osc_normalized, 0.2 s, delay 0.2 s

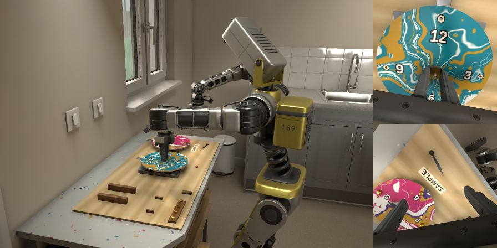R 458 -243 140, 0 0 -100, -96 28 0, 110. L 478 59 66, 0 0 -100, 12 -99 0, 20. Base. Camera -228 1180 651, 45 -84 -30, -88 -47 1

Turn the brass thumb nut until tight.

[0.000, 0.000, 0.000, 0.000, 0.000, 0.000, -1.00, 0.000, 0.000, 0.000, 0.001, 0.004, -0.046, 0.99, 0.000, 0.000, 0.000]
